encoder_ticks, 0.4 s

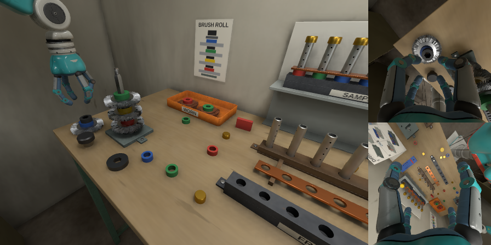R joints 131 73 -83 91 132 -115 -36, 354 -270 559, 0 0 -100, 0 100 0, 126, tips 0 -73 123, 72 0 123, 0 72 123, -72 0 123. L joints 78 88 -106 89 -74 58 9, 414 541 111, -1 -2 -100, 100 -2 -1, 49, tips 0 31 123, 31 0 123, 0 -31 123, -31 0 123. Torso joints 538. Base. Head 28 31. Camera 156 42 304, 75 40 -52, 47 -88 0
3539,2876,1098,3087,3548,745,1637,126,0,-73,123,72,0,123,0,72,123,-72,0,123,2939,3050,839,3060,1211,2710,2146,49,0,31,123,31,0,123,0,-31,123,-31,0,123,538,0,0,2048,2365,2406

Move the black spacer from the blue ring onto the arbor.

3540,2875,1099,3086,3548,743,1637,126,0,-73,123,72,0,123,0,72,123,-72,0,123,2911,3014,799,3028,1225,2644,2164,49,0,30,123,32,0,123,0,-31,123,-31,0,124,537,0,0,2048,2363,2406
